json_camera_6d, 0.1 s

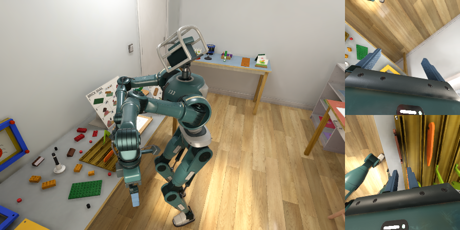R -304 195 1229, -3 84 54, -97 -16 19, 24. L -131 243 662, -3 84 55, 27 53 -80, 110. Base. Camera 932, 3 -84 -55
{"right": {"position": [-0.304, 0.195, 1.229], "rotation": [-0.250, 0.520, -0.817, -0.968, -0.159, 0.195], "gripper": 0.024}, "left": {"position": [-0.131, 0.243, 0.662], "rotation": [0.962, -0.127, 0.243, 0.273, 0.533, -0.801], "gripper": 0.110}, "base": [0.000, 0.000, 0.000]}

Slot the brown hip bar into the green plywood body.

{"right": {"position": [-0.307, 0.207, 1.221], "rotation": [-0.250, 0.520, -0.817, -0.968, -0.159, 0.195], "gripper": 0.024}, "left": {"position": [-0.131, 0.243, 0.662], "rotation": [0.962, -0.127, 0.243, 0.273, 0.533, -0.801], "gripper": 0.110}, "base": [0.000, 0.000, 0.000]}
